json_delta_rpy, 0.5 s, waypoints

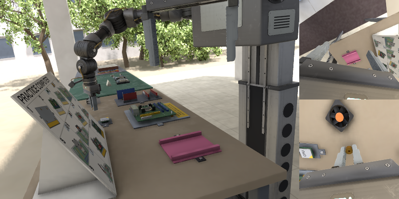R 578 -405 41, 0 -1 -100, 18 -98 1, 20. L 511 370 303, 0 0 -100, 69 -73 0, 110. Base. Camera 704 663 334, -36 -90 -26, -91 40 -11

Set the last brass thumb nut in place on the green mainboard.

{"right": {"position": {"x": -70.5, "y": 73.1, "z": 43.9}, "rotation": {"roll": 0.2, "pitch": 0.4, "yaw": 44.1}, "grip": 0.00}, "left": {"position": {"x": -0.5, "y": -0.1, "z": -0.1}, "rotation": {"roll": 0.1, "pitch": 0.2, "yaw": 0.0}}, "base": {"forward": -0.3, "left": 0.0, "turn_left": 0.0}}
